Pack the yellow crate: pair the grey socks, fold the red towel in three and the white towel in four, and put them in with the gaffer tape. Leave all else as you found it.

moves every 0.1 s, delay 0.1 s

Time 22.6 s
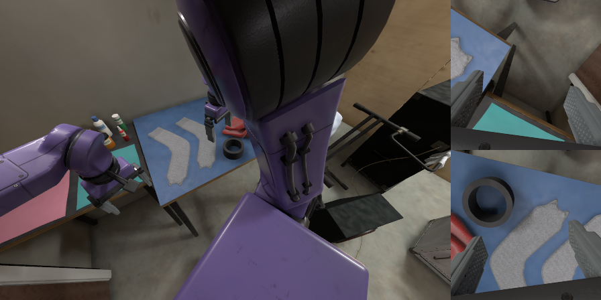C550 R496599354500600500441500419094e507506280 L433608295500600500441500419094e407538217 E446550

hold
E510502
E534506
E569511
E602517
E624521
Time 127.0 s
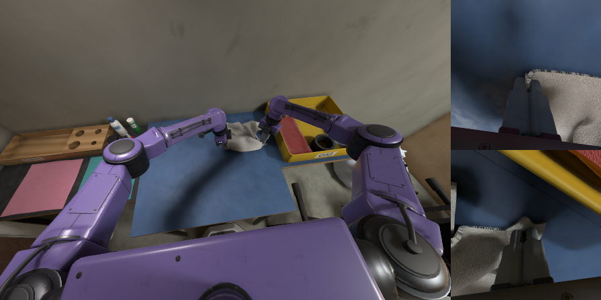C558 R551664366487598484576500436005e600584307 L502664357521598499506500600004e435590299 E492558

R497465484500513500500 L495464484500495500500e475481501
R496462479500518501500 L494462480500494500500e472480499
R496463476500521501500 L493462476500493500500
R495462474500523501500 L492462475500493500500
R495463473500523501500e522485480 L492462474500492500500
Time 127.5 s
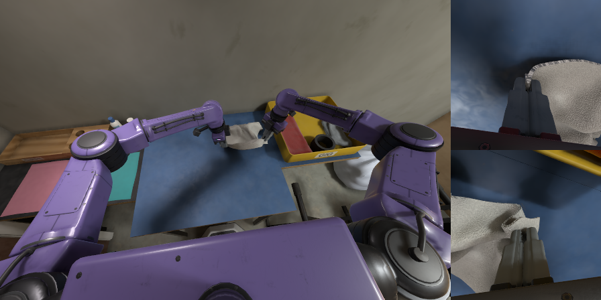C558 R550648358483598490558502419005e609576301 L500648350521598502498499600004e423581300 E492558

R495462473499523501500e521489479 L491462473500492500500
R495463473499523500500 L491462473500492500500
R494461471499521500500 L491461471499493500500e478476491
R493460467498518500500 L491460468498495500500
R492457461497513500500 L490457463497497500500
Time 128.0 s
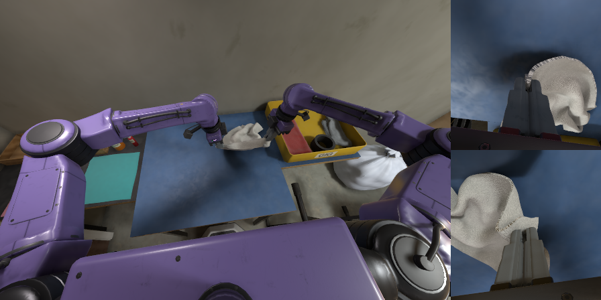C558 R547631346480598497527502404004e618570292 L496631337521598505486498599004e411569297 E492558

R491455456496509499505 L488455458496498500500
R489453452495504499500 L487453453495500500500e478472483
R488452449493501499500 L486452449494501500500e478474481
R488451448493500499500 L486451448493502499500e479475479
R488451447492499499500 L486451448493502499500e480474477
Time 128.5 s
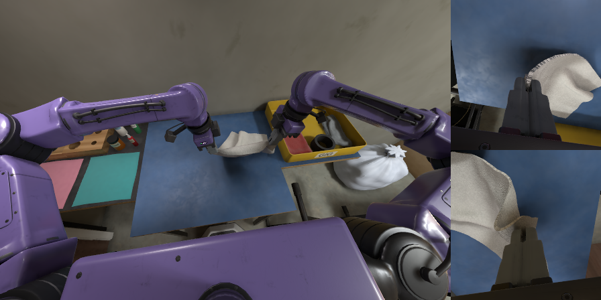C558 R543610326480598493517496401004e623564284 L490610318521598500485503599004e401557289 E492558

R488451447493499499500 L486451448492502499500e482474476
R488451447492499499500 L486450448492502500500e483474475
R488451447493499499500 L486450448493502500500e485476474
R488450447493499499500 L486451448494502500500e486477473
R488450447494499499500 L486450448494502500500e487478472
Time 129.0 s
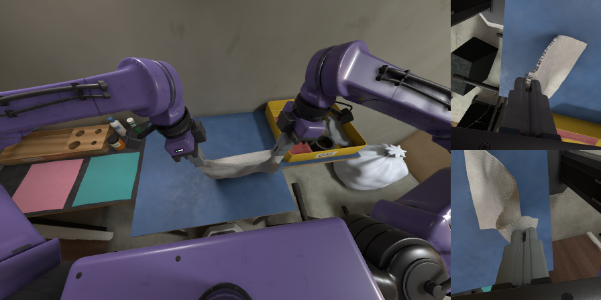C558 R537588302481597484517487402004e623556281 L484588294523597490488513598004e392545278 E492558

R488450448 L487450449495502500500
R488452452 L487452453
R489456459 L488457460
R490468474498500500500 L489468475
R491482491 L491482492
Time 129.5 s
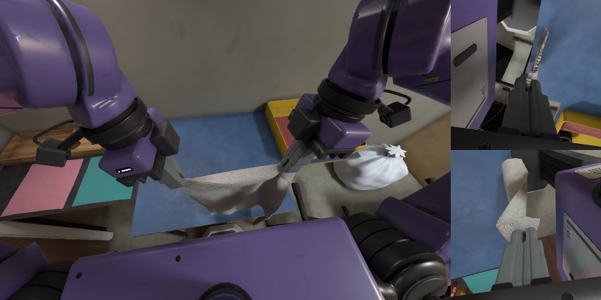C558 R532567281482597481517484403004e620544280 L478567274523596486489516598004e387536265 E492558

R492500512 L492500512
R493515527500500500500 L493516527e497513509
R494528536501500500500 L494529536501500500500e497519514
R495536539e498517516 L494536538e497522515
R495541540503500501500e498520516 L494541538503500501500e497523515
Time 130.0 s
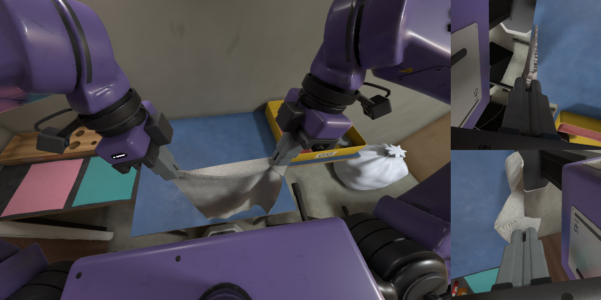C558 R529571288483596480517483403004e617542283 L475571281523596486490517598004e385538264 E492558

R494544540504501501500e498521516 L494544539504499501500
R494547543505501501500 L494548542505499501500
R494550545505501501500 L493551544505499501500
R494553547505501501500 L493553546505499501500
R493554547506501501500 L493554547506499500500e501531514
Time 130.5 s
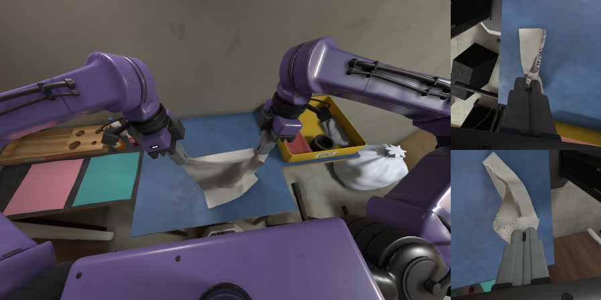C558 R526592307481597485517488402004e616551291 L473592300522597490489512599004e384549271 E492558

R493555548507501501500 L493555547507499500500e502534514
R494556548507502501500 L493555547507498501500e502534513
R494555548507502501500 L493555547507498501500
R494555548507502501500e488524516 L493555548507498501500
R494555548507501501500e485526517 L493555548507499501500
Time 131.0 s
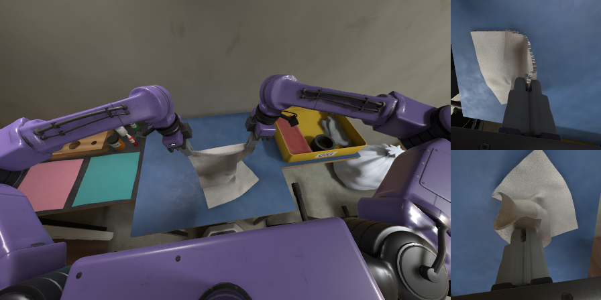C558 R523616328480598493514496401004e612560298 L470616321521598499487504599004e386563278 E492558

R494555549506501501500e482527518 L492554549507499501500
R494554550506501501500e480526518 L492553550506499501500
R493553551506501501500 L492552551505499501500
R493552553505501501500 L492551552505499500500
R493549553504501501500 L492548553505499500500e524526516
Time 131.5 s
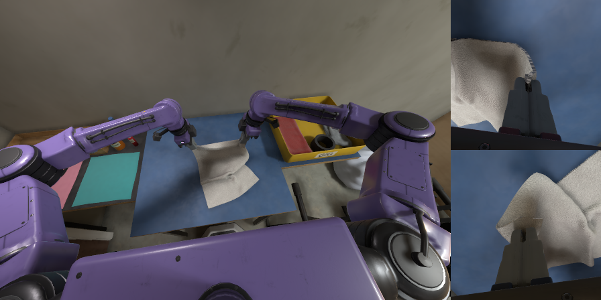C558 R520640350479598500513503401004e603572306 L466640343520598506486497599004e392575284 E492558

R494545552504501500500 L492544552505499500500e526526515
R494540549504501500500 L492539549504499501500e529523515
R495531542504501500500 L494531542504499501500e527519512
R496524534 L495523534e524516509
R497515524 L496514524e518509507
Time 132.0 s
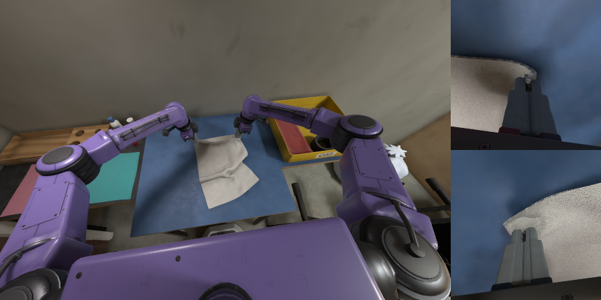C558 R517658371479598504512507401004e589581313 L463659364519598510485493599004e404586291 E492558

R498509516502500500500 L497508515e512506504
L498503508e505502501
Le502501501
hold
hold
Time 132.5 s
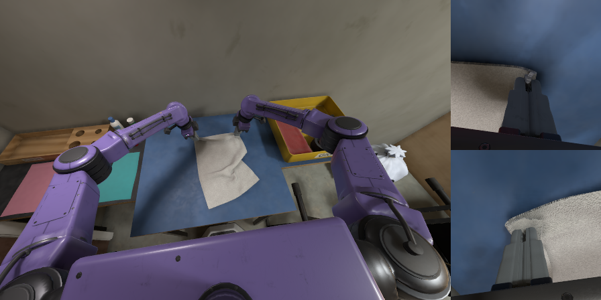C558 R516662377479597506512509401004e583584315 L462662370519597511484492598004e410589293 E492558

hold
L500499501501500500520
L499497503
R500500500 L499491507
L499486509
L502480506499498501500
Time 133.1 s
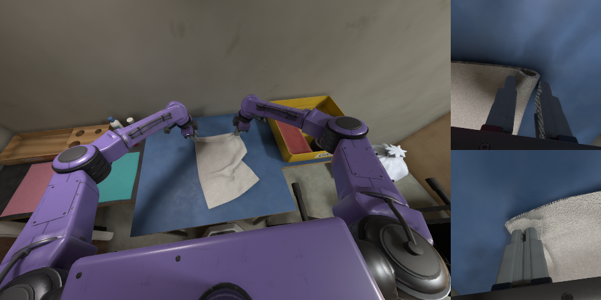C558 R516661377479598506512509401004e583584315 L462661371519597512484491598024e410588294 E492558

L504478497498497502500
L509477480496495503500
L512480463495493504500e485485496
L519484448494491505500e483484494
L525487440494489505500e486484495
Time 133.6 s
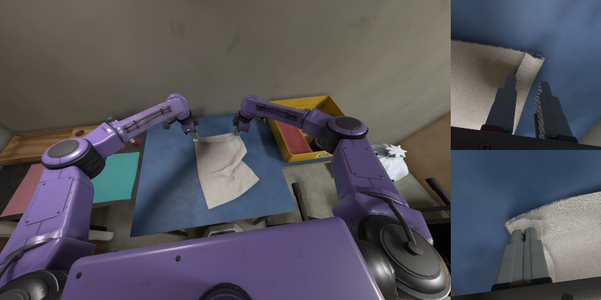C558 R516662377479598506512509401004e583584315 L465651366515598510479494598024e408582294 E492558

R500500500 L535491440494489505500e497485500
L543495445495489504500e509488506
L553499452496489502500e521492511
L559502457498488501500e530495514
L564503460499488500500
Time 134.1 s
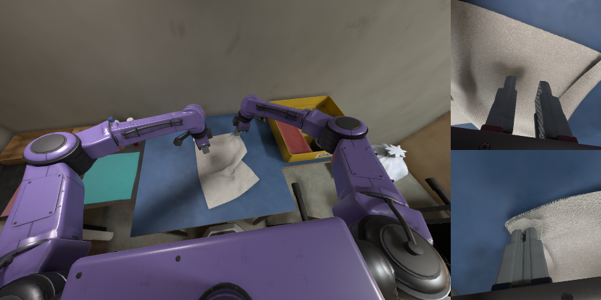C558 R516662377479598506512509401004e583584315 L481648342508600505463498593024e407576295 E492558

L565504461500488500500
L563505464500489500500e548497514
L560508467499490500500e547503510
L555512473499492500500e549508507
L550515477499493500500e545508503
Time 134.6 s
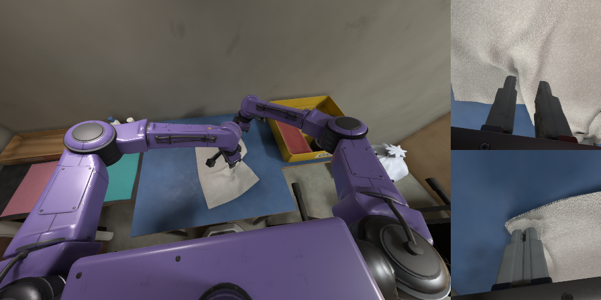C558 R516662377479598506512509401004e583584315 L509650325506600505447499585024e427574301 E492558

L542518482500495500500e542509501
L534517487500496500500e535509499
L525513492e524510498
L516509495
L508505497
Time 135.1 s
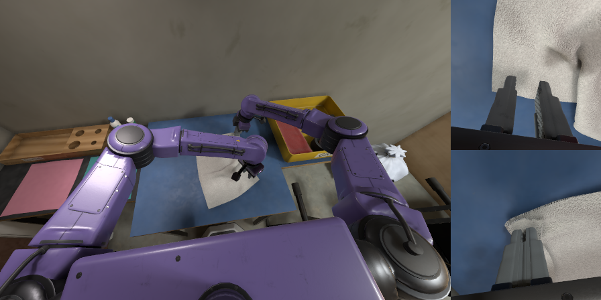C558 R516662377479597506512509401004e583584315 L528657317505600505440499580024e445578302 E492558

hold
hold
hold
L500508500
L500516500
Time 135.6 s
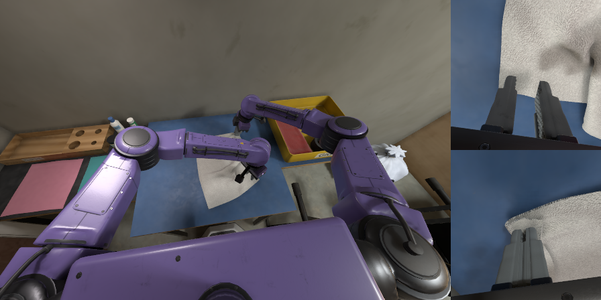C558 R516662377479598506512509401004e583584315 L530658316505600505440499580024e447580301 E492558

L500521500
L500520500
L500516499500499500500
L500511500
L500505500
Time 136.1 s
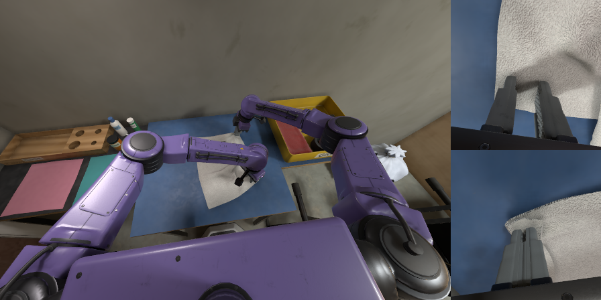C558 R516662377479598506512509401004e583584315 L530666316505600505439499580024e449583301 E492558

hold
hold
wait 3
L500502498500502500500
L500502496500503500500
L501502491500505500500
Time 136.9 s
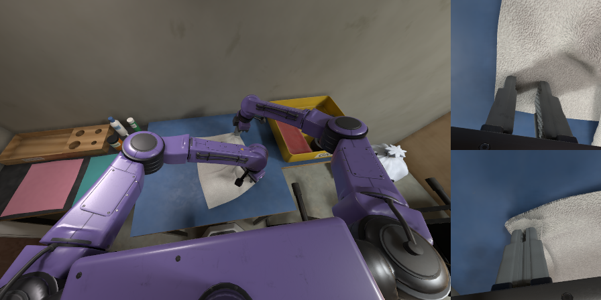C558 R516662377479598506512509401004e583584315 L530667316505600505440499580024e449584301 E492558

L501502487500507500500
L502502483500509500500
L502502480499511500500
L502502479499512500500
L502502478499512500500
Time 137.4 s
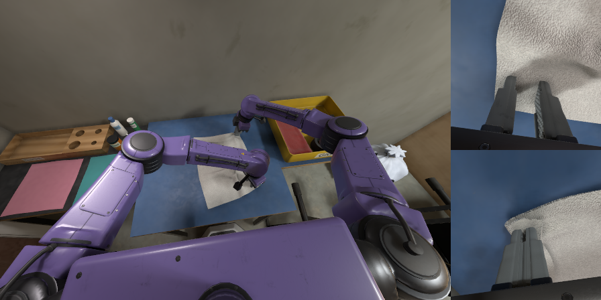C558 R516662377479598506512509401004e583584315 L531667310506600504451499587024e449583301 E492558

L502501479500512500500
L503501478500512500500
L503502478500512500500
L502502479499512500500
L502502480499511500500
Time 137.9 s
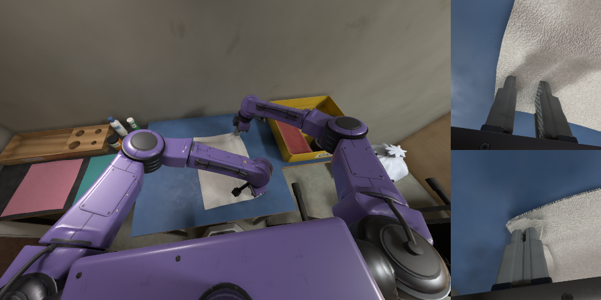C558 R516662377479598506512509401004e583584315 L532667301507600503467499594024e450582301 E492558

L501502483499509500500
L501501486500507500500
L501501490500505500500
L501502493
hold
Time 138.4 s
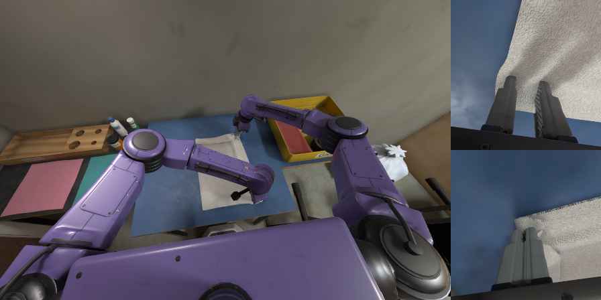C558 R516662377479598506512508401004e583584315 L532667295507600503479499598024e451582301 E492558

hold
R500500501501500501540 L500498498
R500499501501500500540 L500494498
R500499501501501500540 L500486499499500500500
R499498499502501499528 L498479501499498500507e494489502
R498497497504501497500 L491475501499494500500e488485503
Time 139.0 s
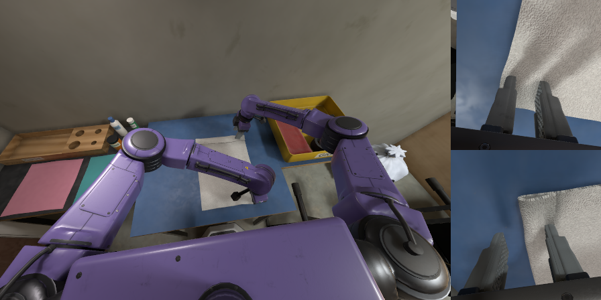C558 R516661377479597506512509401044e583584315 L532665295507600502479499598024e450580301 E492558

R498495496506500495500 L484475500500488500513e483483503
R497493495508501494500e504493500 L473479498500480500500
R497493495508501494500 L464483497500473500517
R498495496507501495500 L457488496499467500500
R498496498505500497500 L453490496499463500500
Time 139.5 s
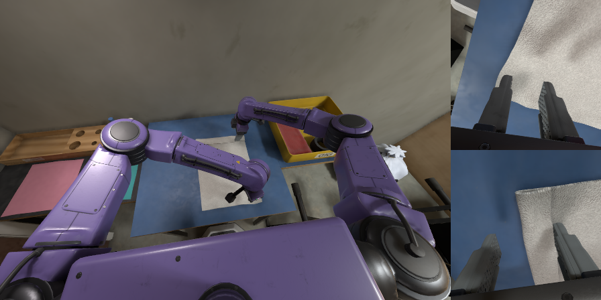C558 R515660376485598516512517402062e585582315 L524655294507600503458500591041e441573302 E492558

R499498499 L452494495499461500500e464476495
L452497494499461500500e465481493
L454501492499461500500e468485492
L456504491499461500500e469486492
L457507490500461501500e471489492
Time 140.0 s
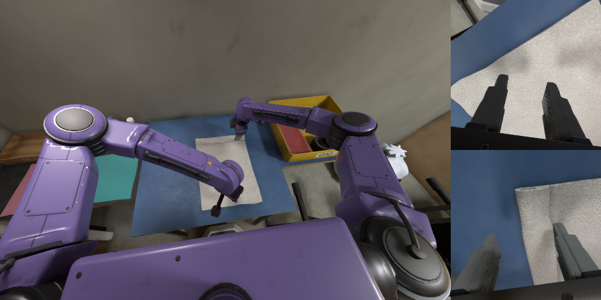C558 R515658375488597520512522403062e585580315 L503652292505600506415501552041e425562300 E492558

L458508490500461501500e473491491
L462508491500465501500e476493491
L467506492500469500500e479494490
L476505494499477500500e484496493
L483503495499484500500e489499494
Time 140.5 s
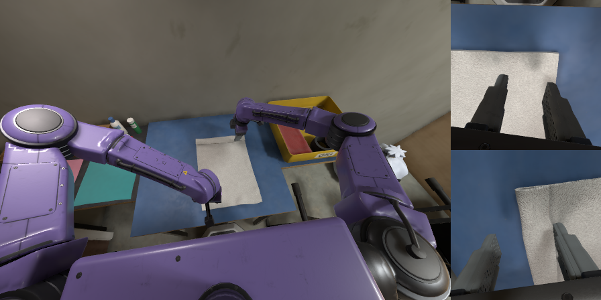C558 R515659375488597520512521403062e585581315 L485655288501600507400501497041e413558296 E492558

hold
L496501499500497501500
hold
L500500500
hold
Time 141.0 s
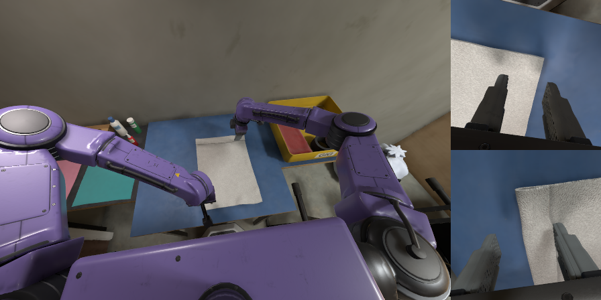C558 R515658375488597520512521403062e585580315 L481656287500600507402501483041e410557294 E492558

R500500499500500500507
R498499498499497499500
R496499496498492498508
R492497494496484496500
R489496491494476495506
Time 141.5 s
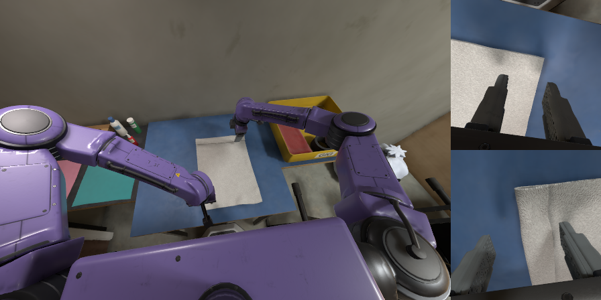C558 R514658374488598518516520403075e584580315 L481656287500600507401501483041e410557294 E492558

R485494488492469494500e481502505
R482494485492464493504e478504505
R480496484492462493500 L500502500
R480498484494461494504 L499503500
R479500485496461495500 L499506499
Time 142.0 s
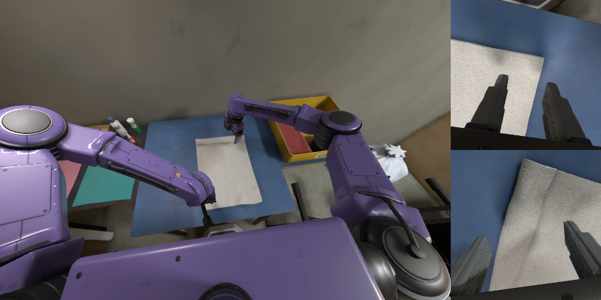C558 R508656369493600503560507420085e576581317 L481656287500600507401501483041e410558295 E492558

R478502485498460496504e478506502 L499507499
R477504486500460497500e479510501 L499510499
R477506486501460499500 L498511500
R478507488502462500500 L498512499
R479509489501465500500 L499512499
